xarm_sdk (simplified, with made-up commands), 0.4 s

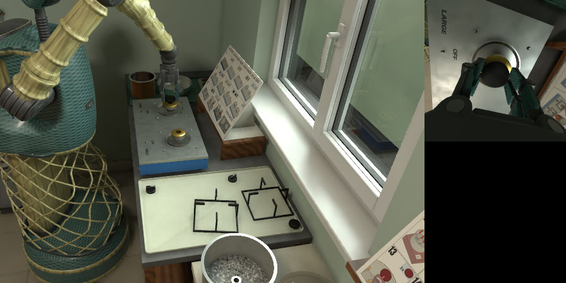R 470 258 163, 0 1 -100, 90 43 1, 53. Base. Camera 982 -1243 1006, -16 81 -57, 97 23 5
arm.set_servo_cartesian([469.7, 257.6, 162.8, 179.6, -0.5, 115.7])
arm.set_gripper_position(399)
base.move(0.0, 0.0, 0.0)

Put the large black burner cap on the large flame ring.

arm.set_servo_cartesian([471.1, 257.9, 160.4, 179.7, -0.5, 115.7])
arm.set_gripper_position(353)
